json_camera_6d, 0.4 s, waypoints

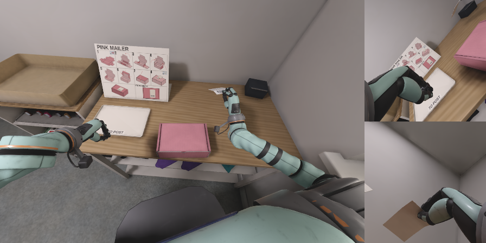R 186 -128 535, -17 -68 71, 2 -72 -69, 0, tips 12 34 104, 17 41 105, 4 43 105. L -272 50 437, -1 42 91, -16 90 -41, 0, tips 12 -33 104, 18 -40 105, 4 -41 105. Base. Camera 1369, 3 -59 -80
{"right": {"position": [0.186, -0.128, 0.535], "rotation": [-0.985, 0.104, -0.140, 0.022, -0.723, -0.691], "gripper": 0.000, "thumb": [0.012, 0.034, 0.104], "index": [0.017, 0.041, 0.105], "middle": [0.004, 0.043, 0.105]}, "left": {"position": [-0.272, 0.050, 0.437], "rotation": [0.988, 0.146, -0.054, -0.156, 0.898, -0.412], "gripper": 0.000, "thumb": [0.012, -0.033, 0.104], "index": [0.018, -0.040, 0.105], "middle": [0.004, -0.041, 0.105]}, "base": [0.000, 0.000, 0.000]}

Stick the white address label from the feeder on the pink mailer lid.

{"right": {"position": [0.147, -0.114, 0.518], "rotation": [-0.972, 0.168, -0.163, 0.013, -0.659, -0.752], "gripper": 0.000, "thumb": [0.014, 0.046, 0.099], "index": [0.016, 0.031, 0.101], "middle": [0.004, 0.039, 0.103]}, "left": {"position": [-0.272, 0.050, 0.437], "rotation": [0.988, 0.147, -0.054, -0.156, 0.898, -0.412], "gripper": 0.000, "thumb": [0.012, -0.036, 0.102], "index": [0.019, -0.041, 0.105], "middle": [0.004, -0.041, 0.104]}, "base": [0.000, 0.000, 0.001]}
